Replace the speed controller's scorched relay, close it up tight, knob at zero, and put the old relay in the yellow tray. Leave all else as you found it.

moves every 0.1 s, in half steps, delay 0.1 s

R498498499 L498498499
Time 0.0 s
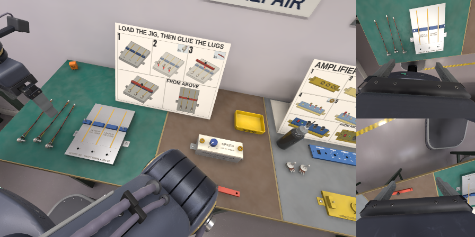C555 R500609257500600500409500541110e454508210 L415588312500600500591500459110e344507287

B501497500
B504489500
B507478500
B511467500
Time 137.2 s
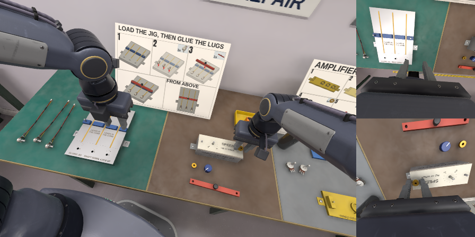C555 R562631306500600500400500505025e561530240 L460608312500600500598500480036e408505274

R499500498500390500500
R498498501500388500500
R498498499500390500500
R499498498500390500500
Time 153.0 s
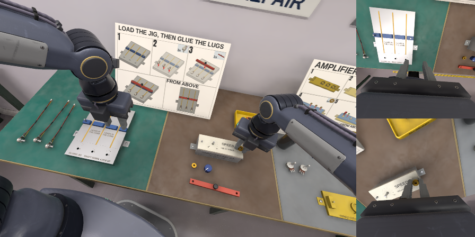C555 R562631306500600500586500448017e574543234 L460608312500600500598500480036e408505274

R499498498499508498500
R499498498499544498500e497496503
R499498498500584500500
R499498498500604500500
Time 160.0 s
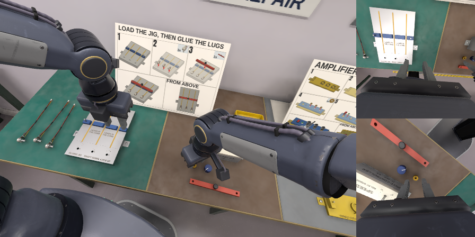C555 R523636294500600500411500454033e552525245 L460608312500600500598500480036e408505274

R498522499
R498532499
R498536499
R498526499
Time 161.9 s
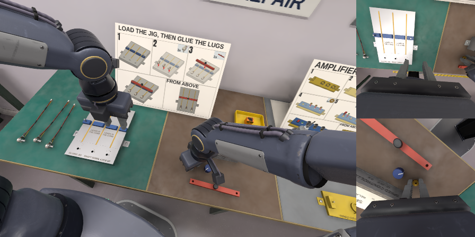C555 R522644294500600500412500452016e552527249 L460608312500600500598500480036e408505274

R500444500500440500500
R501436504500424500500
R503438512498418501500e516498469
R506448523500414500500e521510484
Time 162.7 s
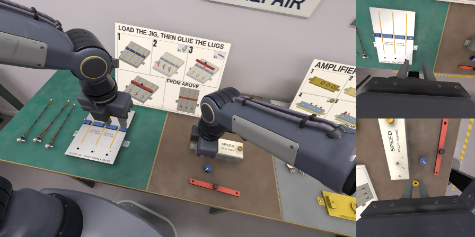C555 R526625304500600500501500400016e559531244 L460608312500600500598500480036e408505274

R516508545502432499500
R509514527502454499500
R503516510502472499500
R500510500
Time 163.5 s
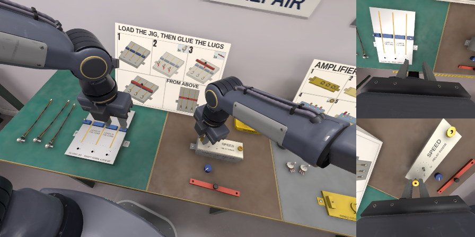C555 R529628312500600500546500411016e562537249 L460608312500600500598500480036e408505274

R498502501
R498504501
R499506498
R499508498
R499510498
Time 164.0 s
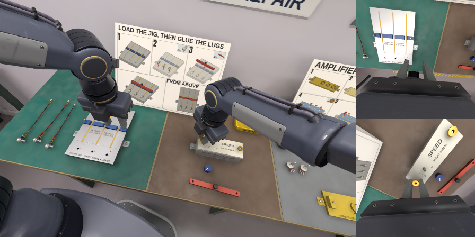C555 R529630312500600500545500411016e562538250 L460608312500600500598500480036e408505274

R499508498
R498504499
R498498499
hold
hold
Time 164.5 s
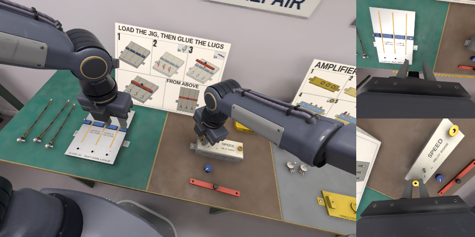C555 R529631312500600500545500411016e562538250 L460608312500600500598500480036e408505274

hold
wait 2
R498498499502544499500
R498498499502588499500
R498498499502606499500
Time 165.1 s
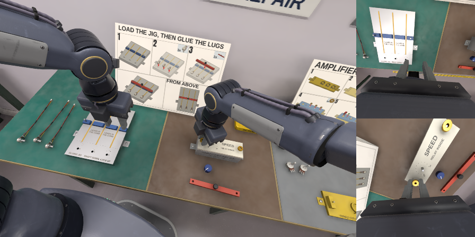C555 R529631312500600500516500401016e560536250 L460608312500600500598500480036e408505274

R498500499500608500500
R498500499500610500500e478482504
R498500499502608499500
R498500499502608499500
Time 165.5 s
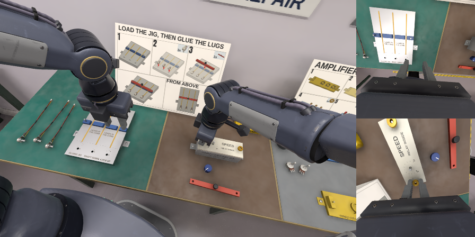C555 R529631312500600500440500420016e555531251 L460608312500600500598500480036e408505274

R498500499502606499500
R498500501502608499500
R498500501500606500500e479486506
R498500501500606500500
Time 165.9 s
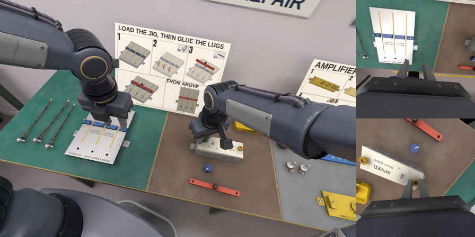C555 R529631312500600500401500485016e550527252 L460608311500600500598500480036e408505274

R498500501502610499500
R498500501502608499500
R498500501502608499500
R498500501502608499500
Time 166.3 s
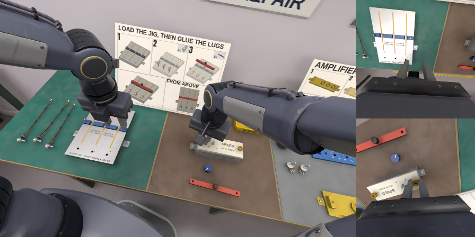C555 R529631312501600500420501560016e543523253 L460608312500600500598500480036e408505274

R498500499502610499500e477490506
R498500499502608499500
R498500499502608499500
R498500499502606501500
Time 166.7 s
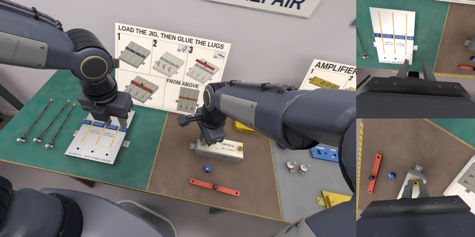C555 R529631312501600500487500599016e538521254 L460608312500600500598500480036e408505274

R498500499502608501500
R498500499502610499500
R498502499500602500510
R498500499500564500509
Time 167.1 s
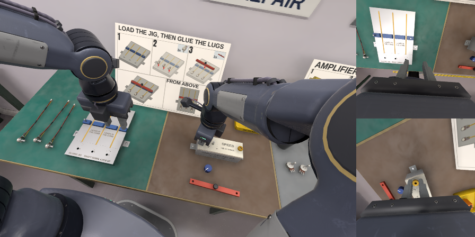C555 R529631312501600500561500579016e531519255 L460608312500600500598500480036e408505274

hold
R501500498502502499500
R501500498
hold
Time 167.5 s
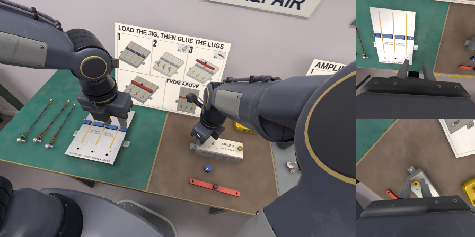C555 R529631312501600500569499573025e530518255 L460608312500600500598500480036e408505274

hold
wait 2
R499498498500458500500
R499498498500416500500
R499498498498396501500e538512494
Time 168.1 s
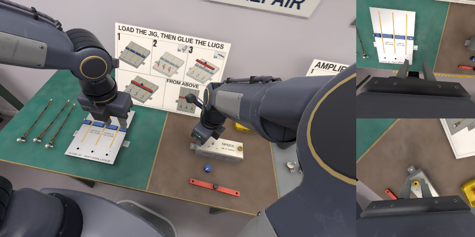C555 R529631312501600501552499585025e532519255 L460608312500600500598500480036e408505274

R499500498498396499500
R500500500500396500500
R499498498500394500500
R499498498500396500500
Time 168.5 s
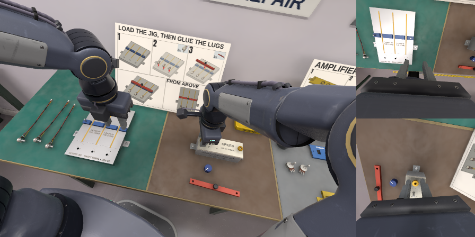C555 R529631312501600500479500598025e539521254 L460608312500600500598500480036e408505274

R499498498500394500500
R498500499500396500500e534518497
R499500498499396498500
R499498498498396499500
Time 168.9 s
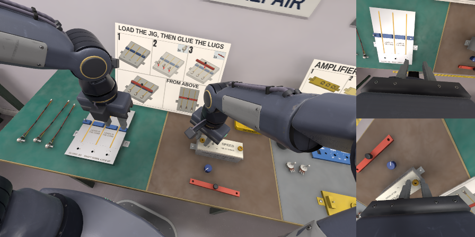C555 R529631312500600501417500555025e545524252 L460608312500600500598500480036e408505274

R499498498498396501500
R498498499500394500500
R499498498500398500500
R498498499500396500500e528522497
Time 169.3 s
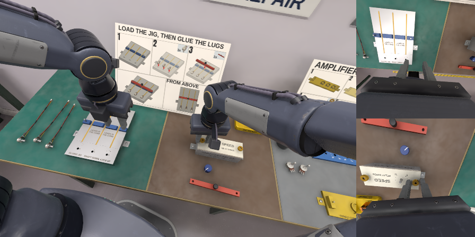C555 R529631312501600500402501482025e550527252 L460608312500600500598500480036e408505274

R499500498500396500500
R499500498499394498500
R499498498499396498500
R498498499498396501500
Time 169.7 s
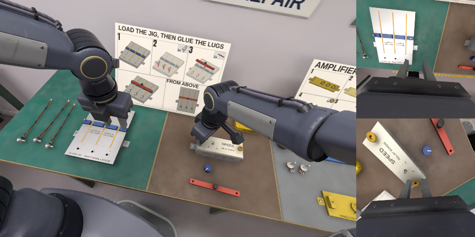C555 R529631312501600500442501419025e556531251 L460608312500600500598500480036e408505274

R498498499498396501500e527526499
R500498500500398500500
R499500498500396500500
R499500498500396500500
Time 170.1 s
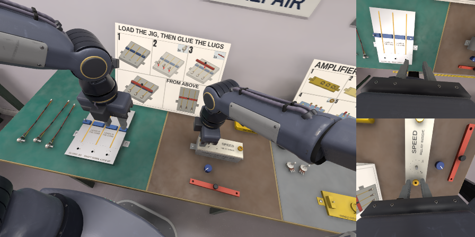C555 R529631312500600500515500401025e561536251 L460608312500600500598500480036e407505274

R499498498500398500500
R498498499500396500500e523526500
R499500498499398498500
R499500498500396500500
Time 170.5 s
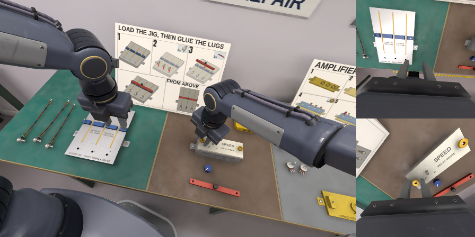C555 R529631312500600500579500438025e565541250 L460608312500600500598500480036e408505274

R499498498500402500500
R499498498500438500500
hold
R498498499500496500500
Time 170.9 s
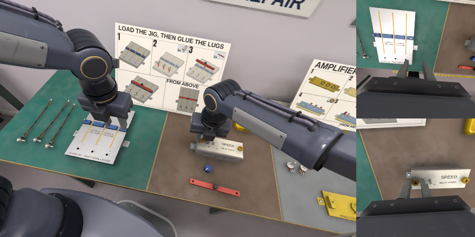C555 R529631312500600500599500490025e567544250 L460608312500600500598500480036e408505274

R498498499500500500475
hold
hold
hold
hold
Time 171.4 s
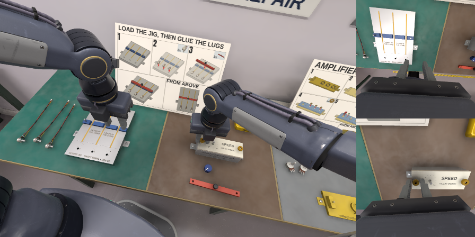C555 R529631312501600500600499490017e567544250 L460608312500600500598500480036e408505274

hold
R498498501500508500500
R498500501502542499500e496496501
R498500499502580499500
